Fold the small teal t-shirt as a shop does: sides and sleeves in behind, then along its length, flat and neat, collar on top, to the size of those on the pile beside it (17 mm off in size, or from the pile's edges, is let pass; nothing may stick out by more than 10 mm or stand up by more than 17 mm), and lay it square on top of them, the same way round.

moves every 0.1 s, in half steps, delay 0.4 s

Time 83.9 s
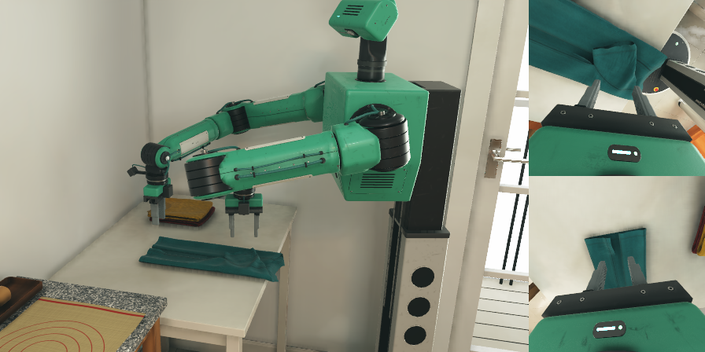C519 R418671639500600500521500598040e478600708 L486671619502600501600498497061e469592529

L492496458499516502500
L496498473
hold
hold
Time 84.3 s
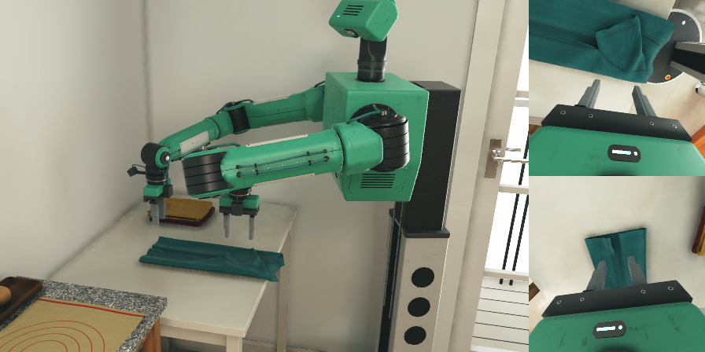C519 R418671639500600500521500598040e478600708 L483668608501600500598499481061e470588519

hold
hold
L501498498
B500500499
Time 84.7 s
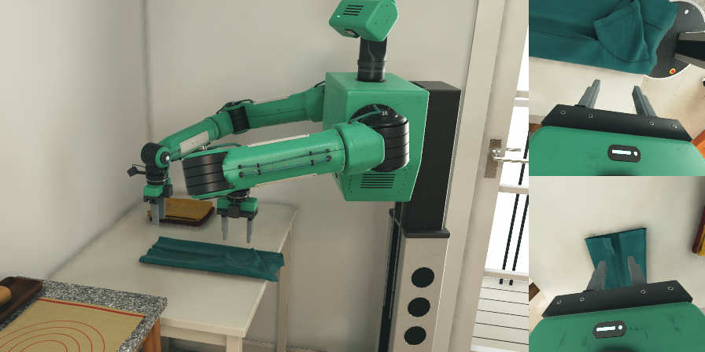C519 R418671639500600500521499598040e478600708 L482668605500600500597500477061e470587516

L500498496 B500501497
L501498494500498500500 B499502494
L500500491500496500500 B499502492
L498500490500496500500 B499502490
L499498488500496500500 B499503488
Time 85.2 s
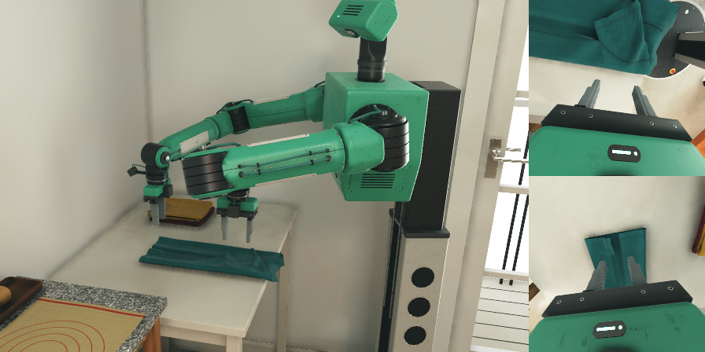C519 R419671640500600500522500598040e478600709 L482668605500600500597500477061e470587516

L497498487500494500500e501492489 B498504486
L497498485502492501500 B498505484
L496498482502492501500 B498505483
L497498480500492500500 B498505481
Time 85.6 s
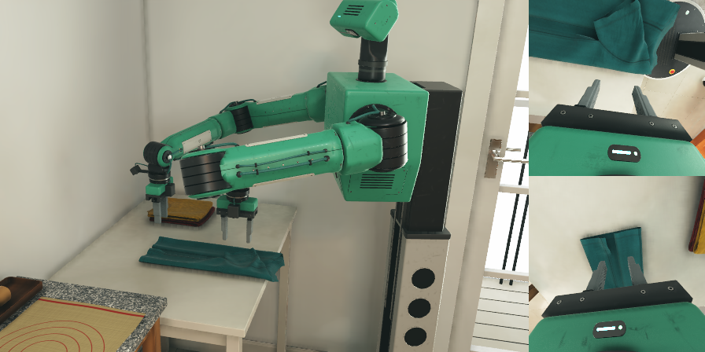C519 R420671643500600500524500597040e482600710 L482668605501600500597499476061e469587516

L497498480500492500500 B497505480
L496498482500492500500 B497506478
L497498480499492502500 B497506477
L496500478499492502500 B497506477
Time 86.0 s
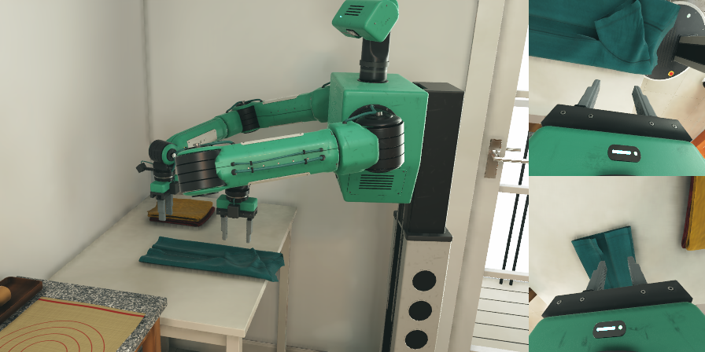C519 R424671649500600500529499596040e488600713 L482668604500600500597500477061e466586517

L494500477500490500500 B497507476
L494498477500490500500 B497507475
L494498477500490500500 B497507475
L494498477500490500500 B497506476
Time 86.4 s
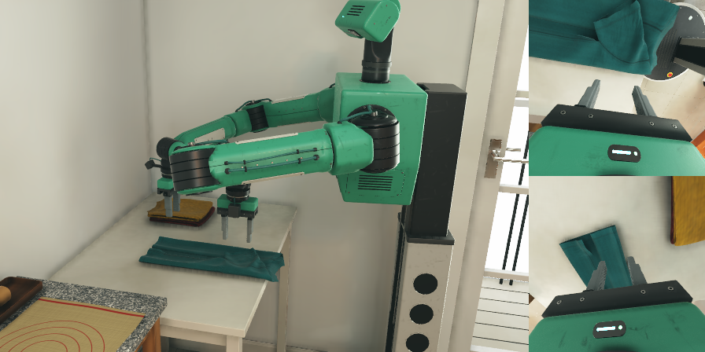C519 R429671657500600500536500593040e498600717 L482668605500600500597500477061e463586518

L495498479500490500500 B498507476
L495498479500490500500 B498506476
L495500479500492500500 B497506477
L495500479500492500500 B497506478
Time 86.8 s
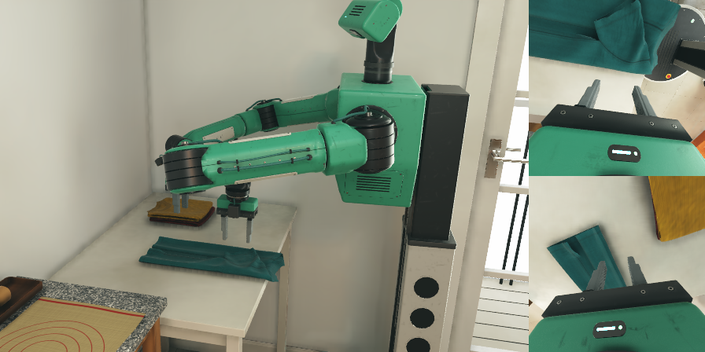C519 R434671665500600500542500591040e508600720 L482668605500600500597500477061e459586519

L497498480500492500500 B497506479
L497498480500492500500 B498506479
L496500482500492500500 B498505481
L497500485500494500500 B498505483
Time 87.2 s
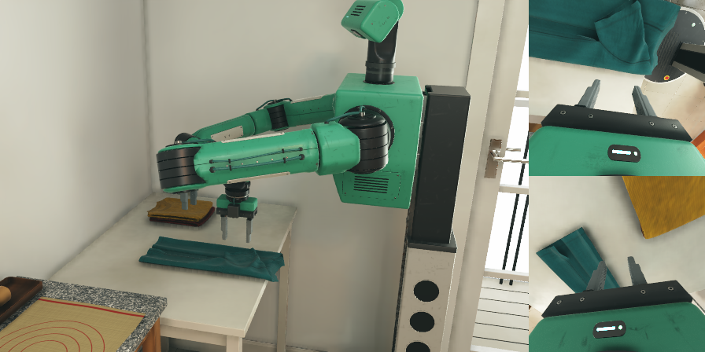C519 R440671673501600500548500588040e517600722 L482668605500600500597500477061e455586520

L496498487500494500500 B498504486
L497498487 B498503487
L499498488500496500500 B499503489
L500498491500496500500 B499503491
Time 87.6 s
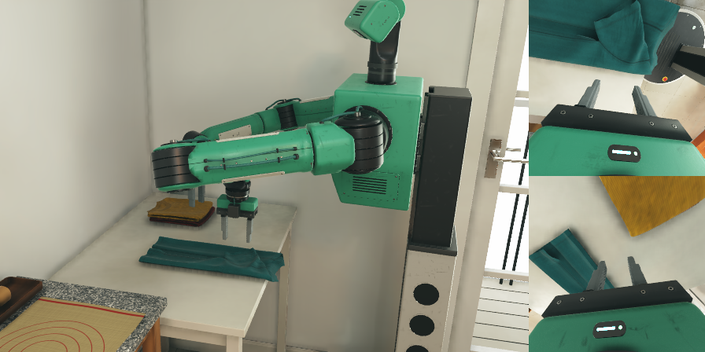C519 R446671678501600500553499585040e525600723 L482669605500600500597500476061e452586521

B499502493
L500500496 B499501495
hold
L501498498
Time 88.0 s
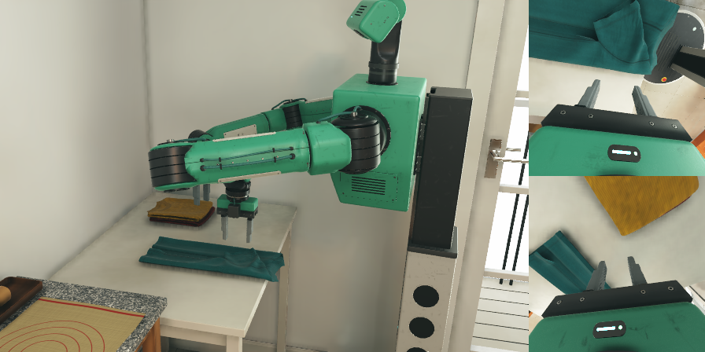C519 R449671681500600500556500583040e530600724 L482668605501600500597499476061e451586521

hold
hold
hold
hold
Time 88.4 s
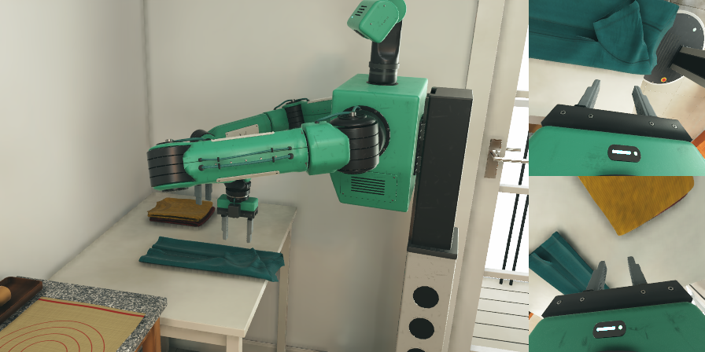C519 R450671682501600500557500582040e531600724 L482668605501600500597499476061e450586522

R503498495497502501500
R502500487493504501500
R501500476488506501500e497502496
R500500464484508501500e495496497
R499496453477512502500e496498498
R500496442470518501500e501506498
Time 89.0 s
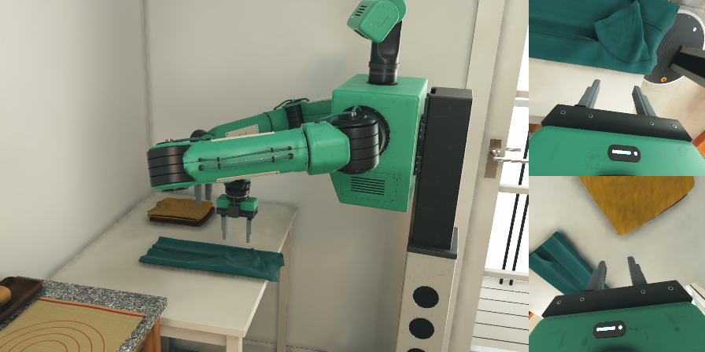C519 R450671682500600499557501582040e531600724 L482668605501600500597500476061e450586522

R500492435466522501500e501506498
R498488425460526500500e501506498
R494478419454530497500e501506498
R491470417451536495500e503506499
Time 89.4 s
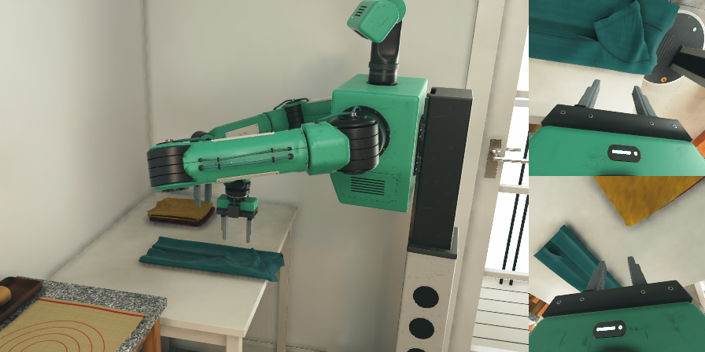C519 R449671674499599485563512577040e531600724 L482668605501600500597499476061e450586522

R485462414447540493500e503508499
R481452418443546489500e502504501
R475442422438550484500e504508500
R466434434437554479500e504508500
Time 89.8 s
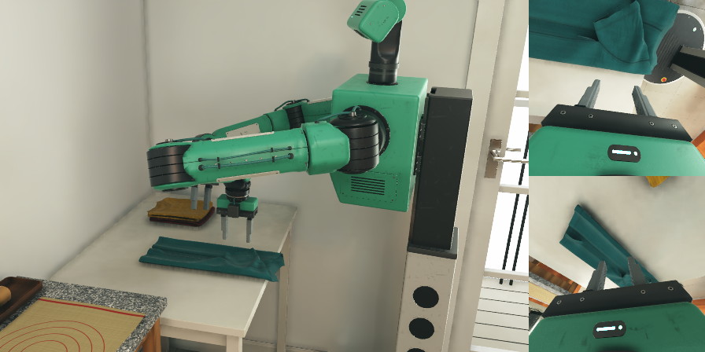C519 R448668658494590457577531556040e532601724 L482668605501600500597500476061e450586522

R460430446435558474500e504510500
R452430462433564468500e506510501
R446434479433566464500e506510501
R442442500433568459500e506510501
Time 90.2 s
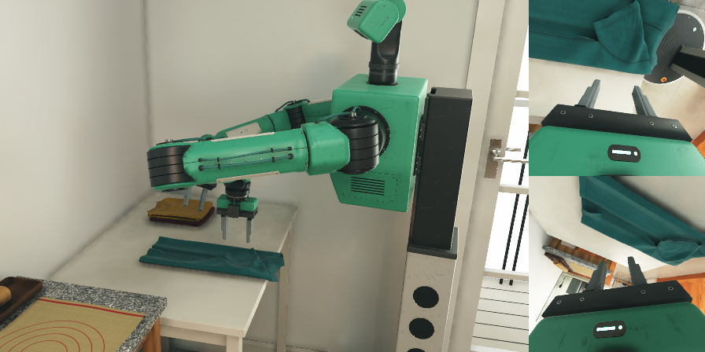C519 R444660643483571431591538517040e533601725 L482668605501600500597500476061e450586522

R439454518433568455500e506510501
R440468534433570450500e507514499
R444480543434572449500e504510500
R453486548435572447500
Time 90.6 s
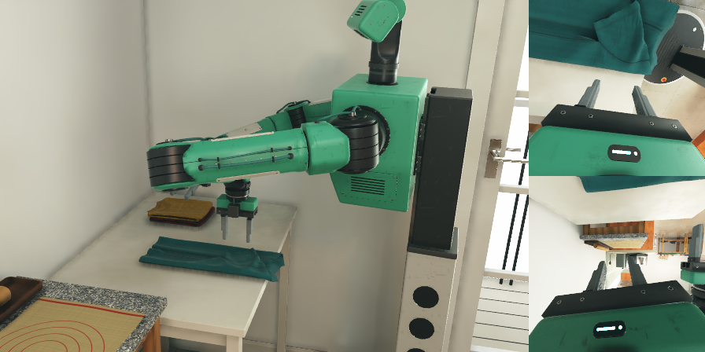C519 R432644635456537418589506455040e534602726 L482668605501600500597500476061e450586522

R467498548440570445500
R484512545445570441500
R505532543450566439500e499494502
R525548540456564437500e502500501
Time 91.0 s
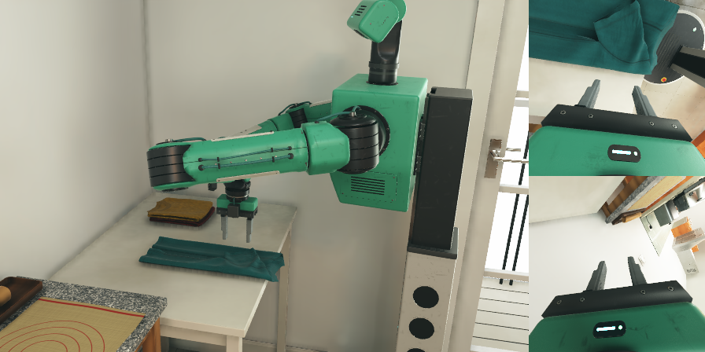C519 R421639641431522431556457430040e535603726 L482668605501600500597500476061e450586522

R545564534461560435500
R563566526468556434500
R579568518473550435500
R593562511479546435500
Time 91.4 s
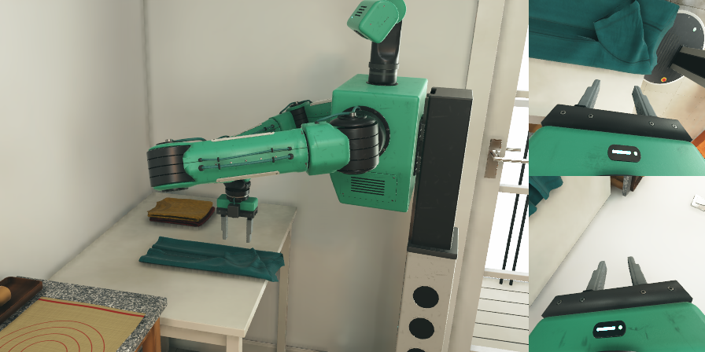C519 R418643652414537464487416447040e537603727 L482668605501600500597500476061e450586522

R603554505485542436500
R607544501490536441500
R608534499495530444500
R606524498499526448500
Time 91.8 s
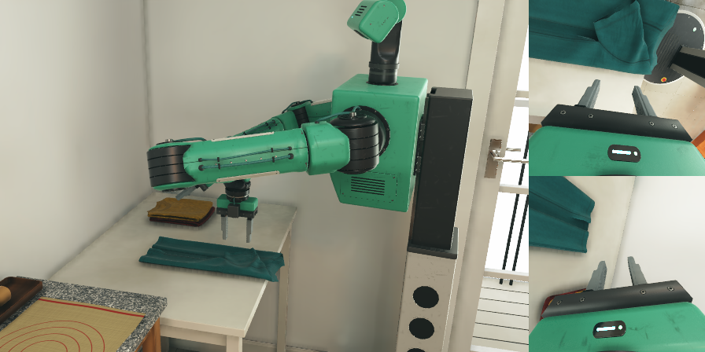C519 R429655657426565482439424478040e537602728 L482668605501600500597499476061e450586522

R600514497501522453500
R591508497503518459500
R581502499503514463500
R571496498505510469500
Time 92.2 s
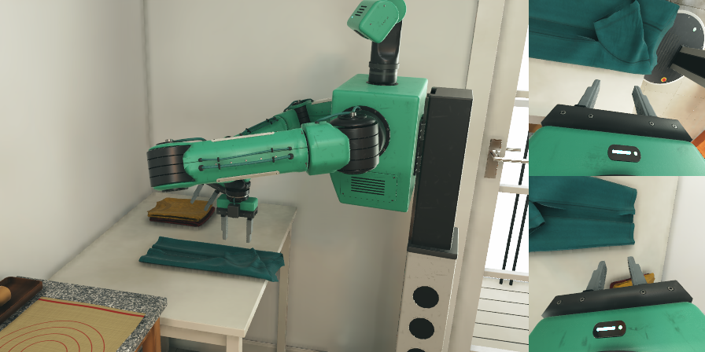C519 R451666657456589492410456505040e537601728 L482668605501600500597499476061e450586522

R556494500504506475500
R543494499503504481500
R530496499502504487500
R516498499501502494500
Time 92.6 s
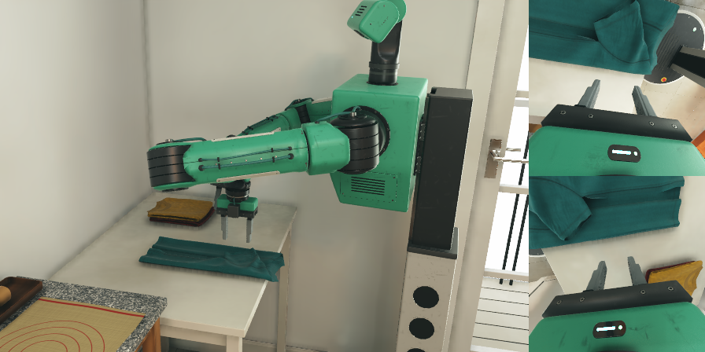C519 R471668657485599497403485518040e537600729 L482668605501600500597500476061e450586522

R507498499
hold
hold
hold
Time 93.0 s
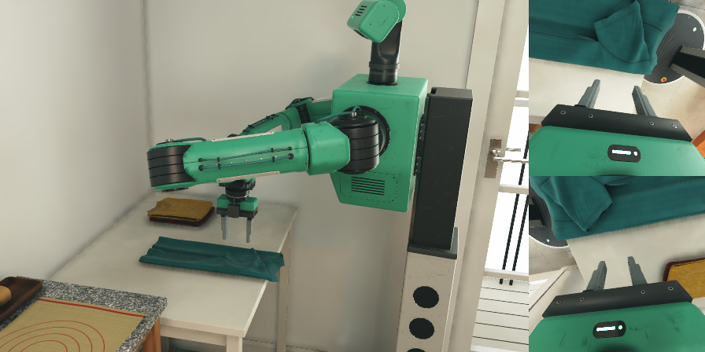C519 R480667657499600500403500523040e537599729 L482668605501600500597500476061e450586522

hold
hold
R500498500
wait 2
R519506485500500500506 L510510498500500500503
R536516469500500500515 L518522496500500500506
R547526457 L525534495
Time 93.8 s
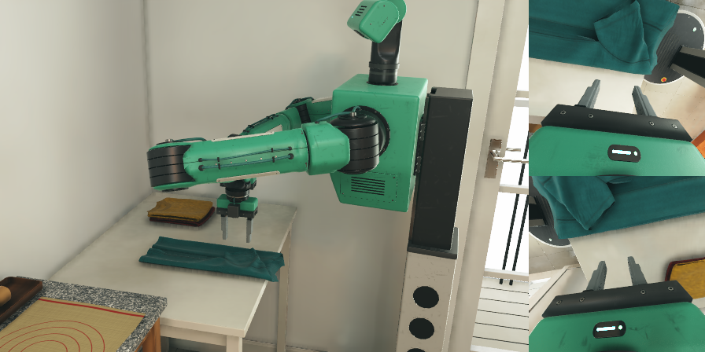C519 R481667657500600500403500522040e538599729 L482668605501600500597500476061e450586522

R551534452501500498511 L527542496500498500506
R551544452 L525550495
R547552457500500500509 L520554497501498503500
R537560467 L513558497
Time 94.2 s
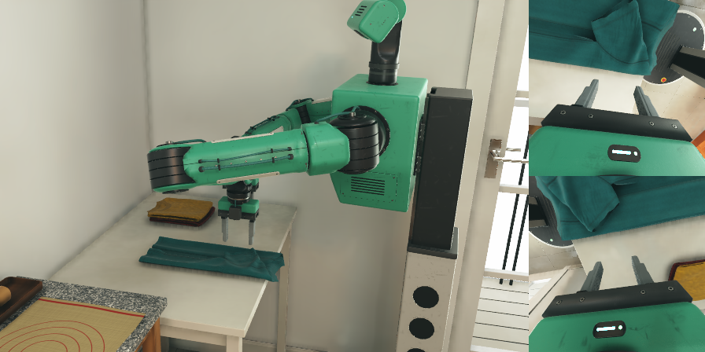C519 R485669653500600500403500522055e537602728 L484671604501600500597499476067e451589522

R525564477 L507558499e508534511
R514566485 L503556499e506526510
R507566490 L501552498500500500503
R506560496e500524487 L501544498
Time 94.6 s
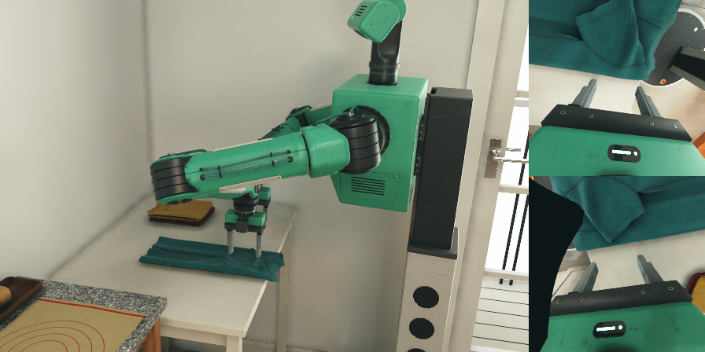C519 R495679644500600500403500522075e537610724 L489682604500600500597500477073e452597525

R504548497 L501536498
R501526498502500501500 L502520501500500500497
L503508499
hold
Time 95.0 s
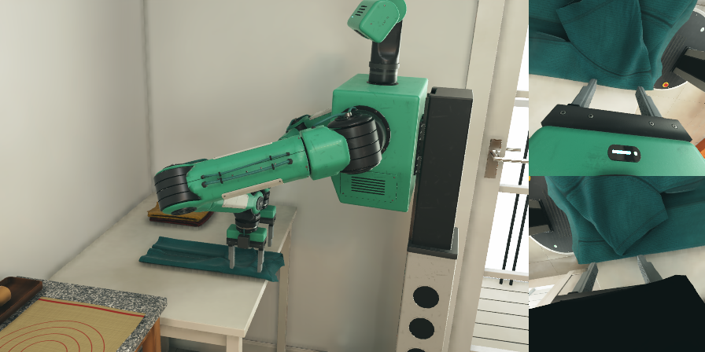C519 R498693641501600500403501522075e538617721 L489694604500600500597500477076e454603526

hold
hold
hold
hold
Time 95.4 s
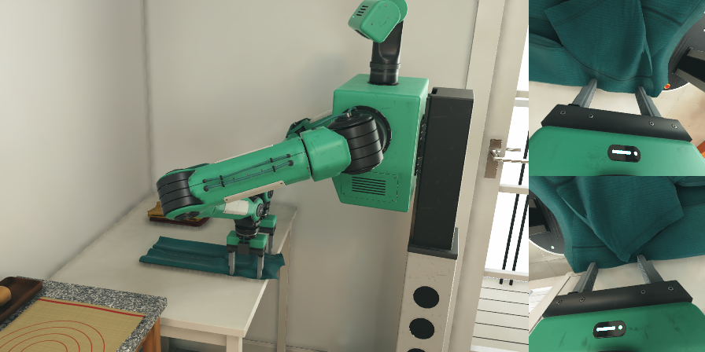C519 R498698641500600501403500522075e537618720 L489697604499600500597501477073e454604527

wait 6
R500486500 L501490498
R497468501 L498472499
R493458501 L493462501500500500503
R487456503 L486458502
R475464505 L475466505
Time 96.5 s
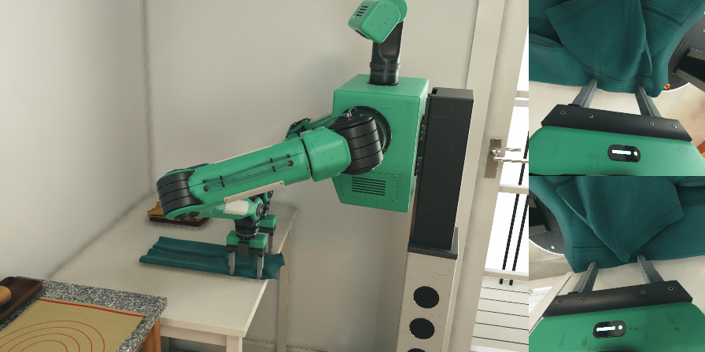C519 R498698641500600500402500522075e537618720 L489697604500600500597500477073e454604527

R458474508 L459476510
R437484513 L439484514
R424488517 L425488516e496478500
R417490518 L418492516e495480504
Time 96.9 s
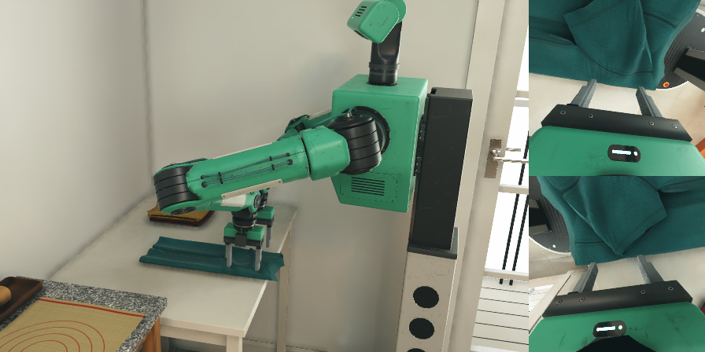C519 R494689642500600501403500522075e536614721 L485689605500600500597500477076e452599525

R418496516 L417496518e496486507
R417504518 L419502517e499498511
R418506519 L421506518e499500515
R431510516 L432512515e500504518
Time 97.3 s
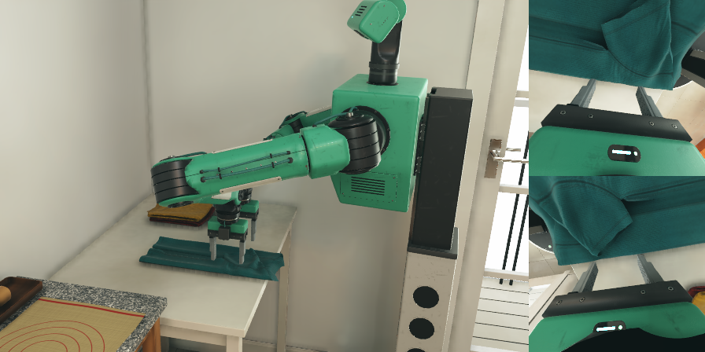C519 R481686645501600501403501522075e532612720 L473687607500600500597500477076e452596524

R450516510 L447516511
R468526506 L467524508
R482536504 L482532504
R492542503 L490538502500500500500
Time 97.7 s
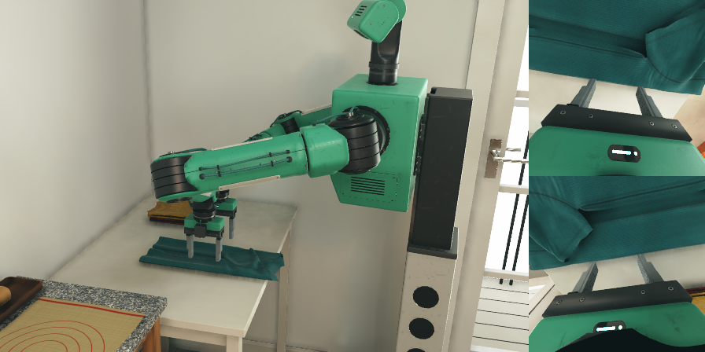C519 R464688649501600500403501522075e526610715 L455688611500600500597500477076e451594526

R497540501 L496538500
R500526500 L500524500500500500497
hold
hold
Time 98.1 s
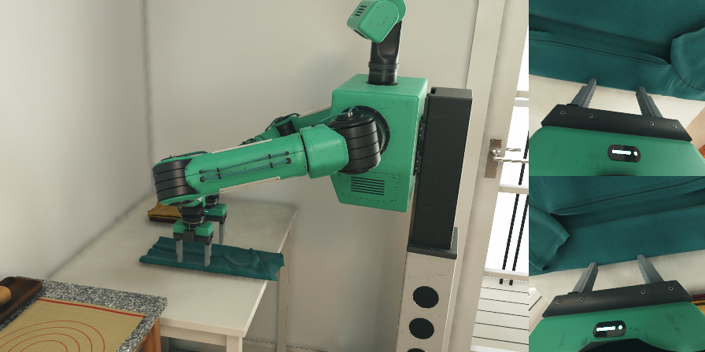C519 R457695650501600500403501522075e523613709 L448695613500600500597500477076e452598530

L501506498
hold
hold
R500488500500500500497e495488502 L501488498
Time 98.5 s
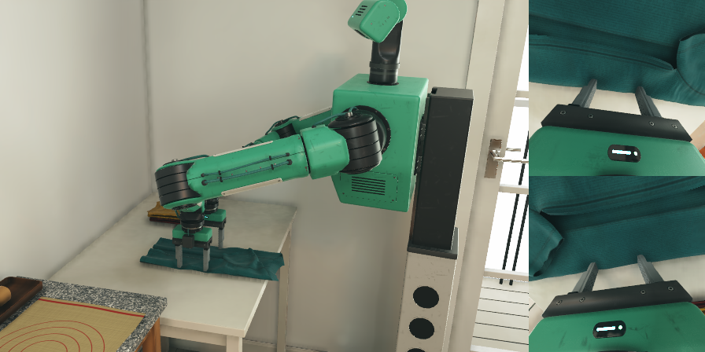C519 R457698650500600501403500522075e523615708 L448697613500600500597500477073e453599530

R497470501500500500493 L498472499500500500495
R493456501 L493460501
R490452502500500500492 L487456503500500500492
R478458504500500500495 L475462505500500500494e495476506
R461472507500500500494 L459472510500500500494
R441478510 L440480517
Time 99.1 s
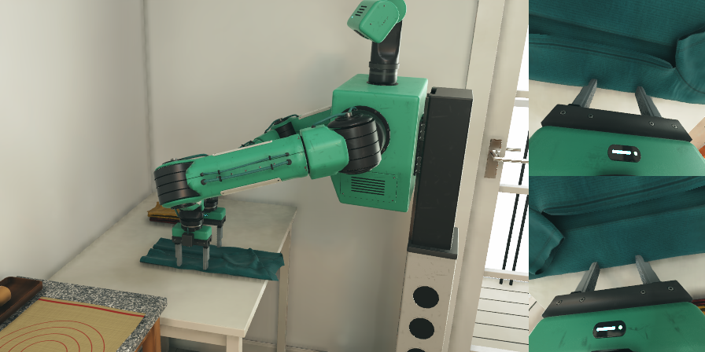C519 R456696651500600500403500522068e522613709 L448695613500600500597500477068e452598530

R427482512500500500488 L427482519500500500493
R424488513 L425488520
R427494512499500502496 L429494520499500502496
R431498512 L435498518e505508543
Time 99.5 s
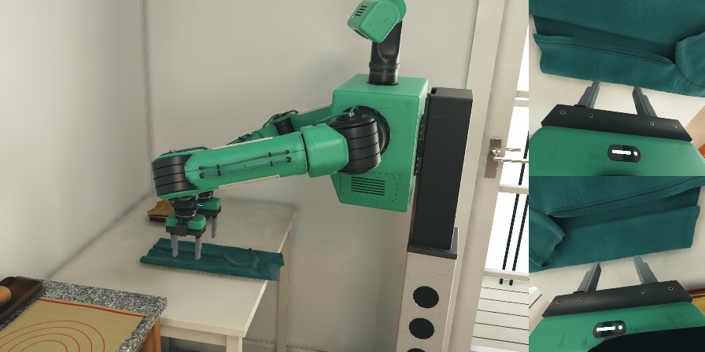C519 R451688651500600500403500522060e520609709 L442688615500600500597500477054e451594530

R436502512502500501496 L440502517501500503497e505506543
R443504511502500501500 L445506515
R450506510 L450508510
R460508509 L459508510
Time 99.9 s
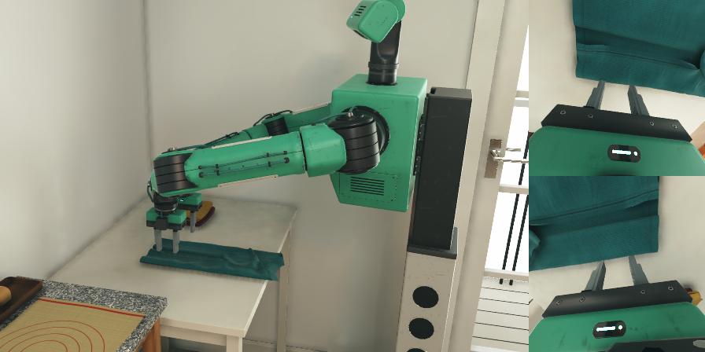C519 R433686655501600500403501522044e511608697 L425686619501600500597499477043e452594538

R468508506 L469506509
R483504503 L484502505
R497500501499500502497 L495500502500500500497
R504498502499500502497
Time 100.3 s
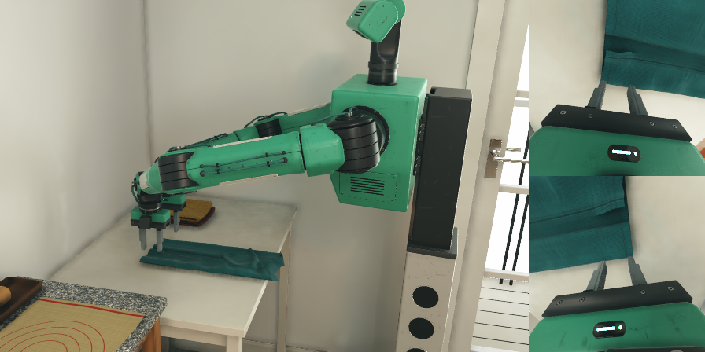C519 R422687657501600500403501522040e506607689 L414687622500600500597500477040e453596544

hold
hold
R503498499
hold
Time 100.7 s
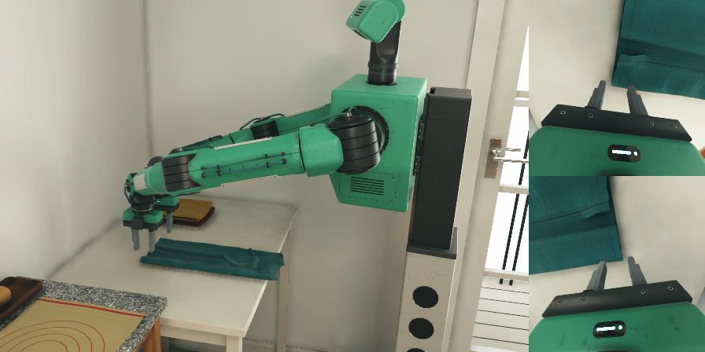C519 R418688658500600500403500522037e504608683 L409688623500600500597500477037e454598548

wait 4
L504496502
R504496502
hold
L503498499
hold
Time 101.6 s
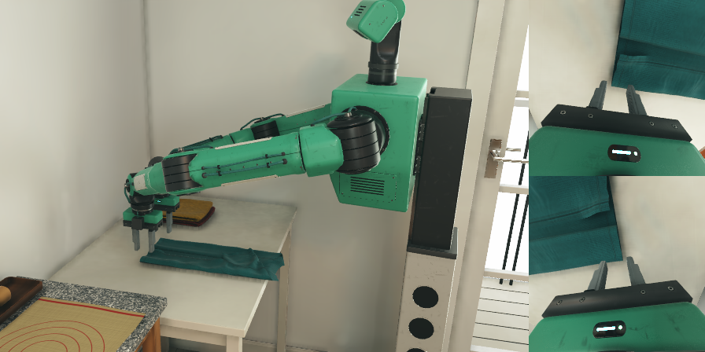C519 R418688658500600500403500522037e504608683 L409688624500600500597500477037e454598548

R504500497500500500497 L504500497500500500497
R507510499 L508508497
R512520499500500500497 L512518495500500500497
R513530502 L512530495
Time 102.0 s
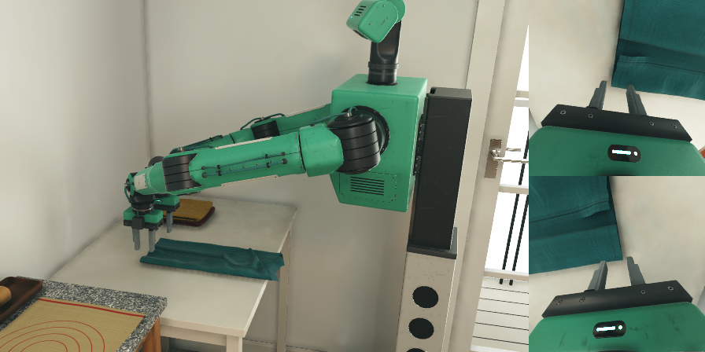C519 R418688658500600500403500522037e504608683 L410688624500600500597500477037e454598549

R511536501e497512479 L508534497
R506536501e496512473 L507532499
R503526499 L505526498
R504514497 L503514499
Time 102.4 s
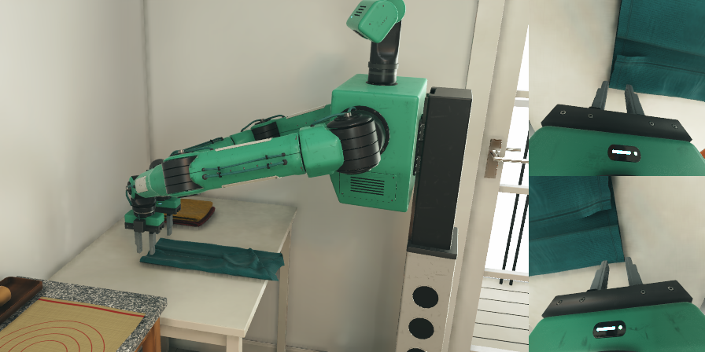C519 R419692658500600500403500522031e505610683 L411692623500600500597500477031e454600548

L503502499
hold
hold
R506504501500500500497 L505504498500500500495
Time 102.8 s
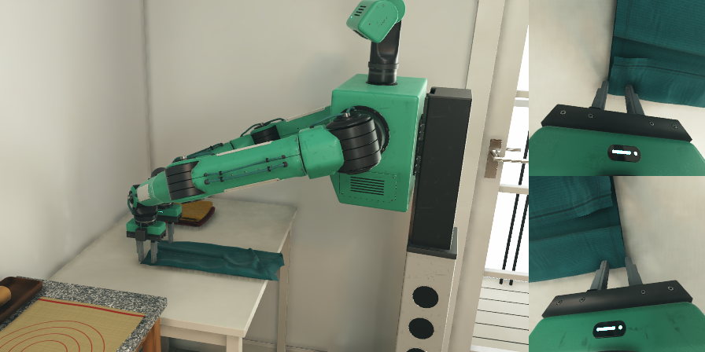C519 R419698658500600500403500522031e504611680 L412697623500600500597500477031e455603550

R509504500500500500490 L507504499500500500490
L508502497
R510504498501500498497 L510504498500500500497
R512502499 L510504498
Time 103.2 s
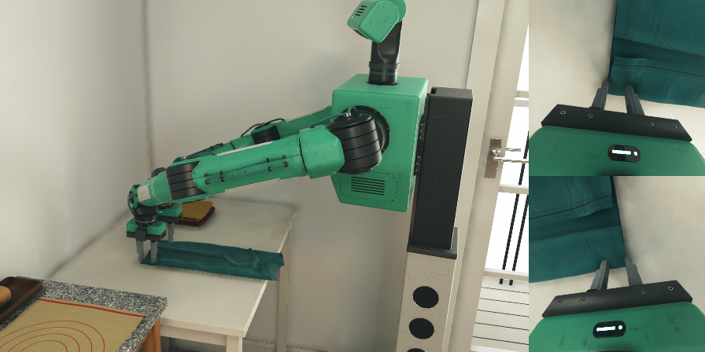C519 R419698658500600500403500522031e504612680 L412697623500600500597500477030e456603550

R512504499500500500497 L511504497500500500496
R510504498 L511504497
R510504498501500498496 L509504496498500499496
R512504499501500498500 L509504496
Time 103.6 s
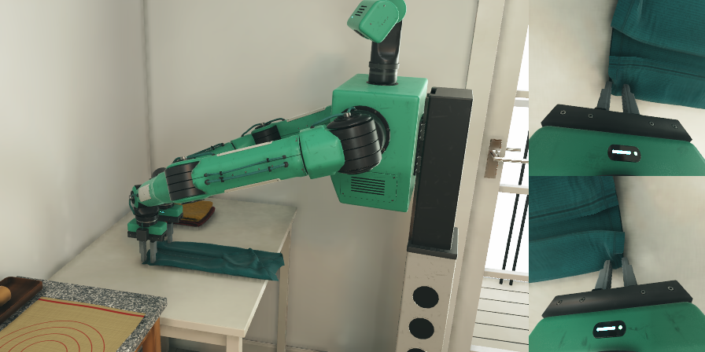C519 R420698658500600500403500522019e505612682 L413697623500600501597501478020e455603548

R512504499501500498494 L510504498498500499494
R512504499 L511504497
R512504499500500500503 L511504497500500500503
R512504499
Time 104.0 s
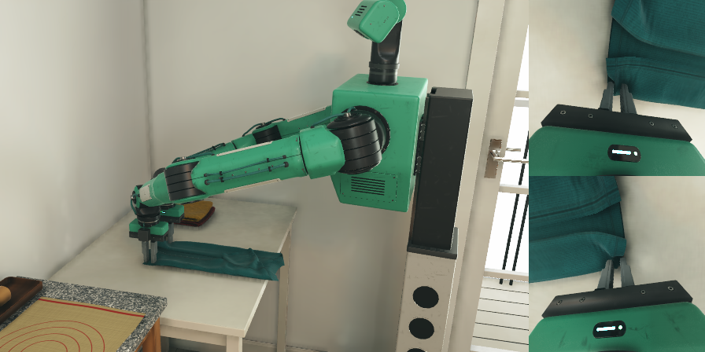C519 R421698658500600500403500522013e506612683 L414697623500600500597500478013e455603548

hold
L505504498
R504504500501500498495 L505504498498500499495
hold
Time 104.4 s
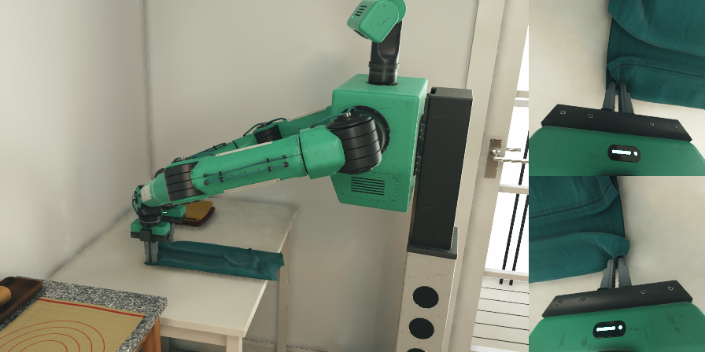C519 R423698657500600500403500522007e507612685 L415697622499600500597501478007e455603547

hold
hold
hold
hold
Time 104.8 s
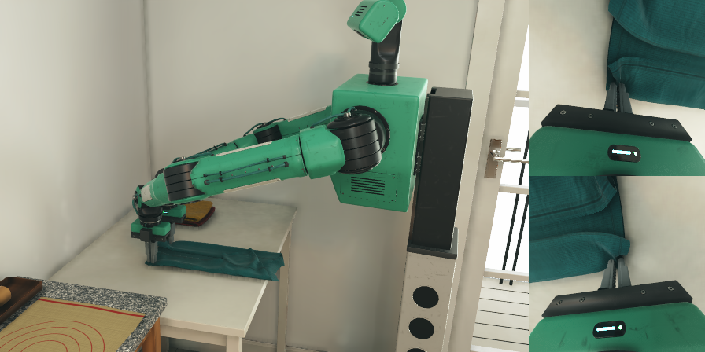C519 R423698657500600500403500522003e507612685 L415697622499600500597501478003e455603547

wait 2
R504488500 L505490498e498492504
R507472499 L505476498e496480495
R507458499 L507462499
R510450498 L510454498
R515446497 L513446497
R517446497 L518446496
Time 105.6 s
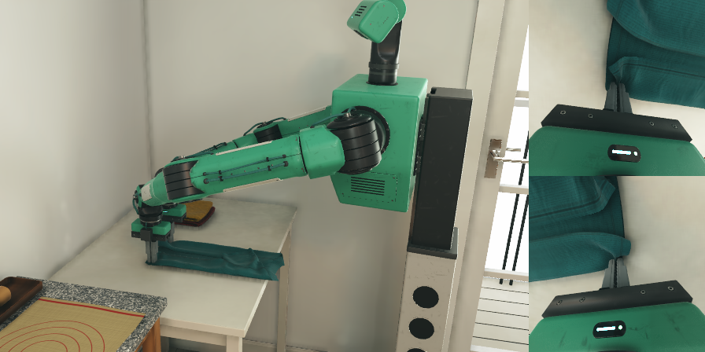C519 R423697657500600500403500522003e507612685 L415696622500600500597500478003e455602547

R522442496 L523442494
R530440495e508470533 L528440494
R538438492 L535438493
R543436490 L543438490e493462474
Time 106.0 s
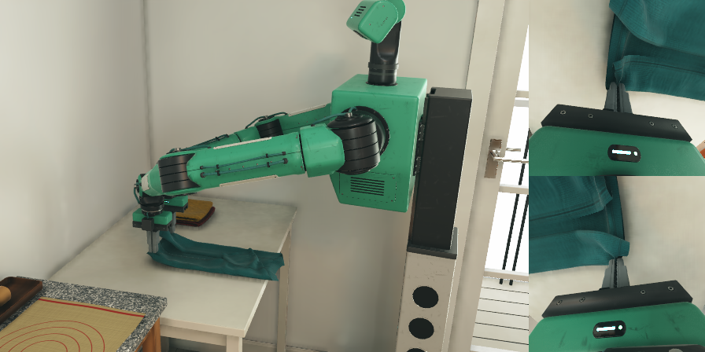C519 R425685657500600501403500522003e508607693 L418685622500600500597500478003e452595542

R548442489 L549442487e495464470
R553446489 L554446487e497470471
R558452487 L556452488e497474479
R558456487 L557456489e498474477
